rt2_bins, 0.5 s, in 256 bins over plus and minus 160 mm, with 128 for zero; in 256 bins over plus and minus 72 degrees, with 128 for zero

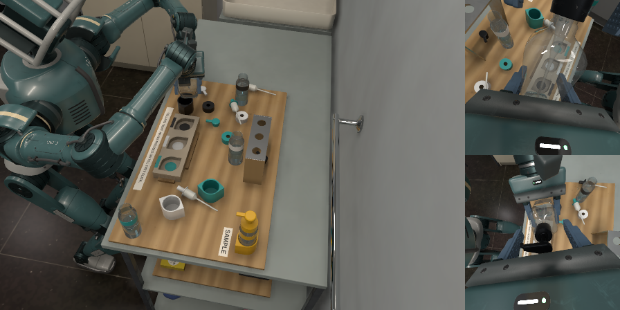R 409 81 288, -16 59 -79, 95 30 3, 80. L 402 125 195, 17 -64 -75, -97 -25 0, 61. Base. Camera 681 -761 1004, -9 63 -78, 98 18 3

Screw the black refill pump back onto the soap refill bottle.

0 128 130 128 119 69 212 69 128 128 128 128 128 128 136 128 128 128
